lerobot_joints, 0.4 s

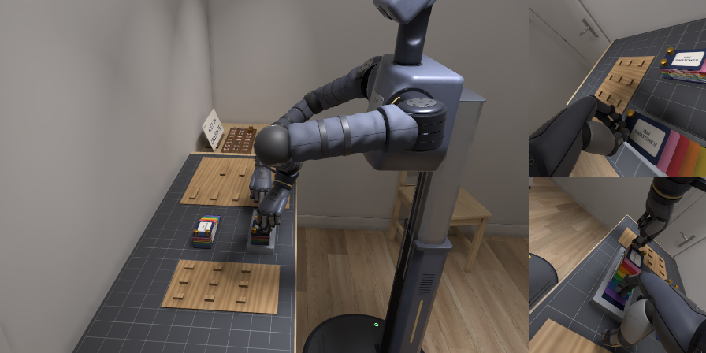R joints 46 48 -76 100 86 -46 -49, 424 -122 54, 1 2 -100, 5 100 2, 68, tips 15 5 124, 24 88 125, 6 88 125, -10 41 66, -22 39 59. L joints 84 7 -123 106 -118 95 -15, 412 71 91, 0 0 -100, -54 -84 0, 0, tips 25 -41 122, 24 -60 125, 5 -48 120, -10 -42 56, -22 -42 51. Torso joints 875. Base. Camera 390 1066 802, 3 -88 -47, -100 -3 0
{"right_j1.pos": 45.6, "right_j2.pos": 48.0, "right_j3.pos": -76.4, "right_j4.pos": 100.2, "right_j5.pos": 86.0, "right_j6.pos": -46.4, "right_j7.pos": -49.2, "right_grip.pos": 71, "right_thumb_x.pos": 15.0, "right_thumb_y.pos": 5.2, "right_thumb_z.pos": 124.2, "right_index_x.pos": 24.1, "right_index_y.pos": 88.1, "right_index_z.pos": 125.1, "right_middle_x.pos": 6.2, "right_middle_y.pos": 88.2, "right_middle_z.pos": 125.4, "right_ring_x.pos": -10.0, "right_ring_y.pos": 40.5, "right_ring_z.pos": 65.7, "right_little_x.pos": -21.6, "right_little_y.pos": 39.2, "right_little_z.pos": 59.3, "left_j1.pos": 83.6, "left_j2.pos": 7.4, "left_j3.pos": -123.3, "left_j4.pos": 106.0, "left_j5.pos": -117.9, "left_j6.pos": 95.2, "left_j7.pos": -15.3, "left_grip.pos": 0, "left_thumb_x.pos": 25.0, "left_thumb_y.pos": -41.4, "left_thumb_z.pos": 122.0, "left_index_x.pos": 23.5, "left_index_y.pos": -59.9, "left_index_z.pos": 125.3, "left_middle_x.pos": 4.9, "left_middle_y.pos": -48.0, "left_middle_z.pos": 119.7, "left_ring_x.pos": -10.4, "left_ring_y.pos": -42.5, "left_ring_z.pos": 56.0, "left_little_x.pos": -21.9, "left_little_y.pos": -41.5, "left_little_z.pos": 51.1, "t1.pos": 875.1, "forward.pos": 0.0, "left.pos": 0.0, "turn_left.pos": 0.0}

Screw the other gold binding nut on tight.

{"right_j1.pos": 45.7, "right_j2.pos": 47.4, "right_j3.pos": -76.9, "right_j4.pos": 99.3, "right_j5.pos": 85.4, "right_j6.pos": -47.0, "right_j7.pos": -48.7, "right_grip.pos": 72, "right_thumb_x.pos": 15.2, "right_thumb_y.pos": 5.2, "right_thumb_z.pos": 124.3, "right_index_x.pos": 24.1, "right_index_y.pos": 88.1, "right_index_z.pos": 125.1, "right_middle_x.pos": 7.1, "right_middle_y.pos": 90.6, "right_middle_z.pos": 126.4, "right_ring_x.pos": -10.0, "right_ring_y.pos": 40.6, "right_ring_z.pos": 65.8, "right_little_x.pos": -21.2, "right_little_y.pos": 39.7, "right_little_z.pos": 58.9, "left_j1.pos": 83.8, "left_j2.pos": 7.5, "left_j3.pos": -123.1, "left_j4.pos": 105.5, "left_j5.pos": -117.7, "left_j6.pos": 95.0, "left_j7.pos": -16.0, "left_grip.pos": 0, "left_thumb_x.pos": 8.0, "left_thumb_y.pos": -57.4, "left_thumb_z.pos": 114.0, "left_index_x.pos": 20.6, "left_index_y.pos": -43.3, "left_index_z.pos": 118.3, "left_middle_x.pos": 5.9, "left_middle_y.pos": -53.0, "left_middle_z.pos": 123.7, "left_ring_x.pos": -10.7, "left_ring_y.pos": -43.0, "left_ring_z.pos": 55.8, "left_little_x.pos": -21.3, "left_little_y.pos": -40.8, "left_little_z.pos": 51.3, "t1.pos": 874.9, "forward.pos": 0.0, "left.pos": 0.0, "turn_left.pos": 0.0}
